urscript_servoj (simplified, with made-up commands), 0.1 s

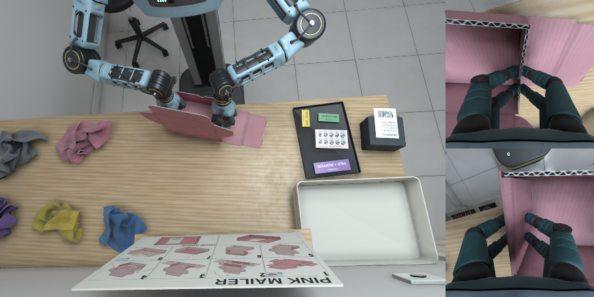R joints 52 30 -74 108 57 -98 -3, 389 -81 842, -1 -5 -100, 27 96 -5, 18, tips 18 -20 129, 19 15 129, -19 15 129, -19 -19 129. L joints 65 43 -86 111 58 -77 -33, 452 124 851, 21 -4 -98, 22 98 0, 0, tips 18 5 129, 19 -7 126, -19 -7 131, -19 5 129. Torso joints 712. Base. Camera 830 186 1793, -27 -7 -96, 3 100 -9
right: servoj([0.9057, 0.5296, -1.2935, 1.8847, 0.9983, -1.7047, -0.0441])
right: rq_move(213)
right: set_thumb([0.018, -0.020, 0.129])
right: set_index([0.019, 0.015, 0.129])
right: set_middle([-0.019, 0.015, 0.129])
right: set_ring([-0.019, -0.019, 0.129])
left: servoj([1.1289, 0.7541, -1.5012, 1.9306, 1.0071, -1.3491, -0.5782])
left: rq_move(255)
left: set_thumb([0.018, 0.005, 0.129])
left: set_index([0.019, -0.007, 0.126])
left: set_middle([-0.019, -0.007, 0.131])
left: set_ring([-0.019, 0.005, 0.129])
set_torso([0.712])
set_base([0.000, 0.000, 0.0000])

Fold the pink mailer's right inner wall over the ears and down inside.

right: servoj([0.8903, 0.5659, -1.2758, 1.9107, 1.0070, -1.6683, -0.0591])
right: rq_move(250)
right: set_thumb([0.018, -0.013, 0.127])
right: set_index([0.019, 0.002, 0.124])
right: set_middle([-0.019, 0.002, 0.124])
right: set_ring([-0.019, -0.006, 0.125])
left: servoj([1.1188, 0.7519, -1.5089, 1.9172, 1.0024, -1.3373, -0.5832])
left: set_thumb([0.019, -0.022, 0.110])
left: set_index([0.020, 0.025, 0.102])
left: set_middle([-0.018, 0.035, 0.092])
left: set_ring([-0.018, -0.034, 0.095])
set_base([0.000, 0.000, -0.0001])
